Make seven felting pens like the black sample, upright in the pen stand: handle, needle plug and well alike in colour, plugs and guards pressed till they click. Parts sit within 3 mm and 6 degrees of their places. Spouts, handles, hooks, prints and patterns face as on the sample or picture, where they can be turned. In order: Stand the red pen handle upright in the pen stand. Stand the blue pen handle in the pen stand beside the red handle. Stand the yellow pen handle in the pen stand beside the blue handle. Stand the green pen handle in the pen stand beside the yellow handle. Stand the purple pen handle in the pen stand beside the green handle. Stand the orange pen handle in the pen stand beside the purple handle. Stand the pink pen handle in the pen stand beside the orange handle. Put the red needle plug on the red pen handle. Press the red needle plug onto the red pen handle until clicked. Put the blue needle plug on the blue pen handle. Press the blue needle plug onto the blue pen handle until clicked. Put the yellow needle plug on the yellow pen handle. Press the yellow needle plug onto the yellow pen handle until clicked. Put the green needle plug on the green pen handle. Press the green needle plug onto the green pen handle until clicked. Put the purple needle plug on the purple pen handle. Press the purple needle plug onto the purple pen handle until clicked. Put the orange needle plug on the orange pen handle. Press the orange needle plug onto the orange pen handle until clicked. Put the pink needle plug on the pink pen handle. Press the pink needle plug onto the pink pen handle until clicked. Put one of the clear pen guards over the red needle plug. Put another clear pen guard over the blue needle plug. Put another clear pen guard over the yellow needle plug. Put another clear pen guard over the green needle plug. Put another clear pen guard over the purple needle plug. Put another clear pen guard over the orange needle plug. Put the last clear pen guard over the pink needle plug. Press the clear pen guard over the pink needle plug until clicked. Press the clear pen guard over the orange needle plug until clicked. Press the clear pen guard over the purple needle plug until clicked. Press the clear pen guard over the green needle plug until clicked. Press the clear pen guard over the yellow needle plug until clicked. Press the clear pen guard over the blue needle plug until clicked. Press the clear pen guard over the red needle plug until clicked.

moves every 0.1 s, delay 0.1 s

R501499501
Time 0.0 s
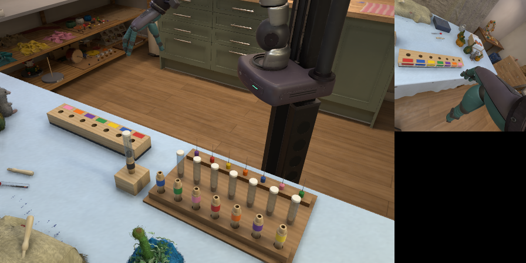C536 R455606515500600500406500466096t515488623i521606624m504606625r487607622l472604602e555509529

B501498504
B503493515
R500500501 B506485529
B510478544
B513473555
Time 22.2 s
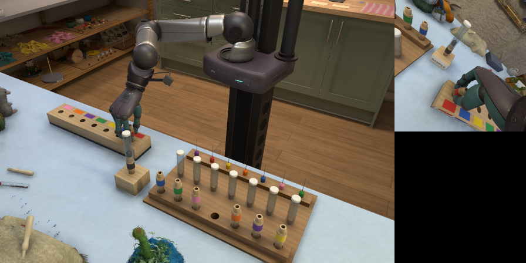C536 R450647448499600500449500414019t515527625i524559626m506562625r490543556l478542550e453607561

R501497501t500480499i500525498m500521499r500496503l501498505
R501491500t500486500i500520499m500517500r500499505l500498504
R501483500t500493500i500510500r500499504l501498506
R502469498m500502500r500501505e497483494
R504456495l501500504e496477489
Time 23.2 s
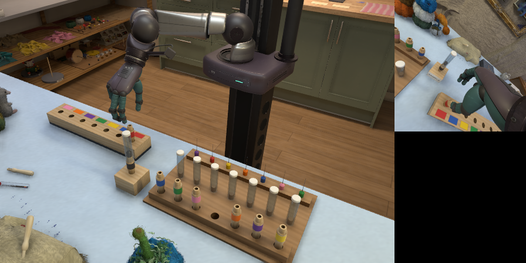C536 R453622441499600500449500414055t515512624i524582625m506582625r490541565l478539559e451593553

R531474446500500499500e502477438
R533486442e505483437
R534495440e509489435
R534505441e512494437
R533513442e515499439
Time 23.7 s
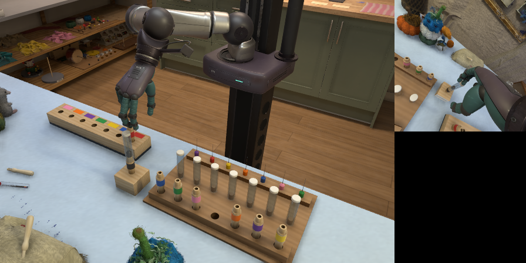C536 R467614416500600501449501414055t515512624i524582625m506582625r490540566l478539560e453583523

R529525449499500500500e514508449
R524534458e513514457
R517538472e508519473
R510535484
R504528494
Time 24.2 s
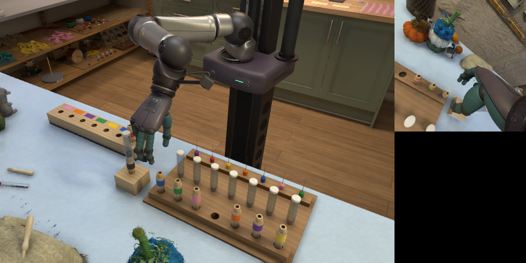C536 R477627399500600501449501414055t515512624i524582625m506582625r490540566l478539560e457588507

R502521499
R501514501
R500509501
hold
R500502502
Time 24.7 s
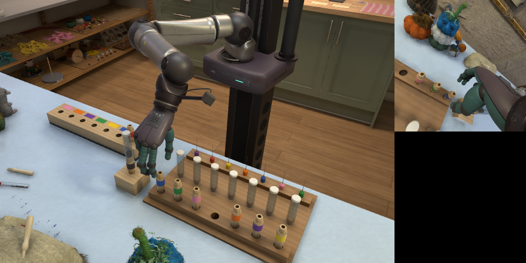C536 R477633398500600500449500414055t515512624i524582625m506582625r490540566l478539560e457590506

R500500502
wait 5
R500499502
hold
hold
R500499501
hold
hold
hold
hold
R500506501t500505500i500495500m500495500
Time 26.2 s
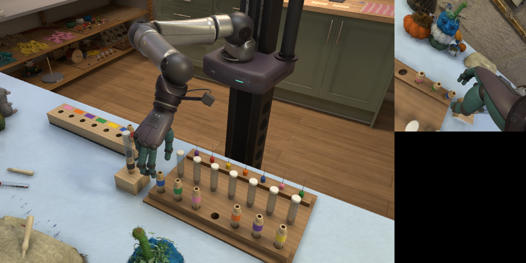C536 R477634399500600500449500414055t515512624i524582625m506582625r490540566l478539560e457590507

R500513501e500509499
R500522501t500505500i500495500e499516501
R500527501t500504500i500495500m500496500
R500528501t500504500i500495500m500496500
R500526502i500495500m500496500
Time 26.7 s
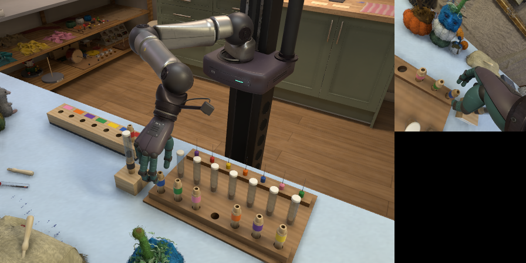C536 R477642399500600500449500414041t515518624i524574625m506575625r490540566l478539560e457595507

R500520502t500504500i500495500m500496500
R501514501i500495500m500496500
R501507501t500504500i500495500m500496500
Rt500504500i500495500m500496500
Rt500504500i500494500m500496500
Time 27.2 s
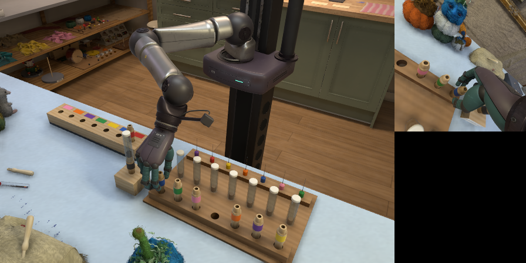C536 R477648399500600500449500414030t515523624i524567626m506569625r490540566l478539560e457598507

Rt500504500i500494500m500496500
Rt500504500i500494500m500496500
Rt500504500i500494500m500496500
R500495501t500504500i500494500m500496500
R500491501t500499500i500499499m500496500e500499500
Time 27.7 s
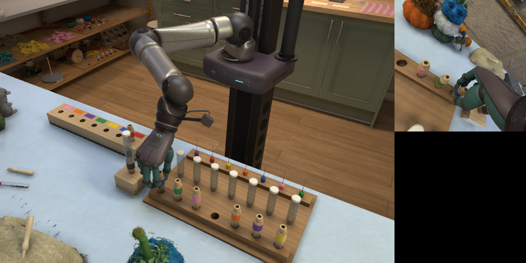C536 R477648399500600500449500414017t515529624i524558626m506563625r490540566l478539560e457597507

R500483501m500496500e499494499
R500475501t500505499i499496499m500499500e500492499
R500466502t501513497i499493499m500498499r500501498l500500498
R499458504r500500497l501500497
R495449509t501512497i499494498m500496498e499476505
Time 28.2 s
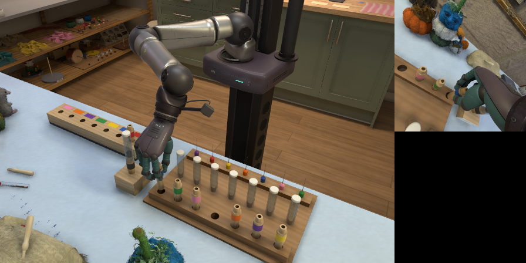C536 R477639399500600500449500414014t515530624i524556626m506562626r490540565l478539559e457595507

R490443516i498493497m500494497r500500497l501501497e497474512
R483444526t501512497i498492497m500493497r500500497e494477522
R477450537r500500497l500500498e491478534
R470464547t501513497r500500497l500500498e488488546
R466477553t502514496l500500498e487497555
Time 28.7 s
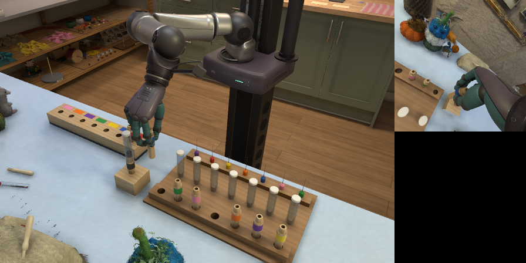C536 R471618408500600500449500414013t515530624i524555625m506561625r491540560l479540555e455585514

R463491557r500501497l500501498e488505560
R462500558500500500500t502515496l500501498e491511560
R462508558i498492497e494516562
R463513557r499501499l500501499e498518561
R463517557m500493497l500501499e501522562
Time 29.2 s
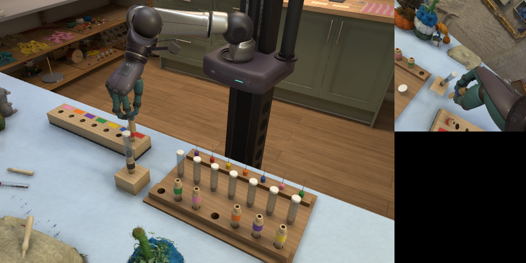C536 R453617433500600500449499414013t515530624i524555625m506561625r490541557l478541552e450588543

R464520556t502516495r499501499e505522560
R466525553e507525556
R470531547500500500500i498491497r500502499
R478532535m499492497
R486532523t502517495e508524526
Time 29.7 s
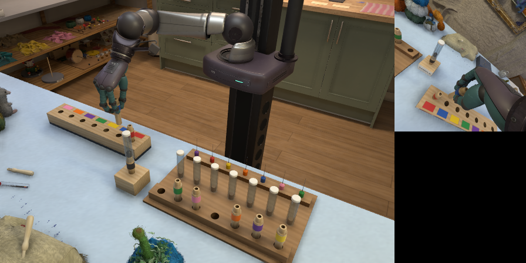C536 R441626452500600499449499414013t515531624i524555626m507561625r490543556l478542551e452596562

R494526512500500501500
R498520505
R500513502
R500509501
hold
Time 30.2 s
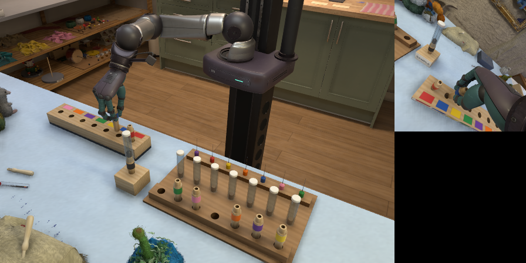C536 R438636456499600499449499414013t515531624i523555626m506561625r490543556l478542551e454603568

R501502500
hold
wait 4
R502499500
hold
hold
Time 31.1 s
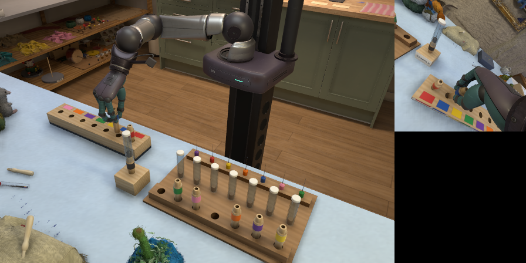C536 R438637456499600499449499414013t515531624i523555626m506561625r490543556l478542551e454603568

hold
R503501498499500500500t503516495i498490496
R505503496
R505505496
R503506498
R501506500
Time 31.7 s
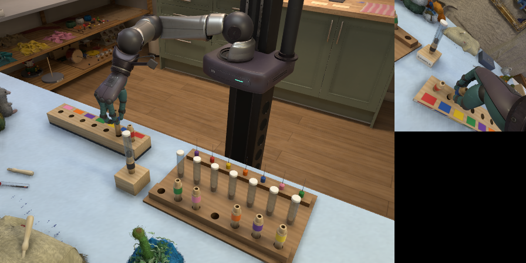C536 R439638455499600499449498414012t516530624i524555626m506561625r490543556l478542551e454604568

R501506501e501508501
R501505501
R501504500
R501502500
hold
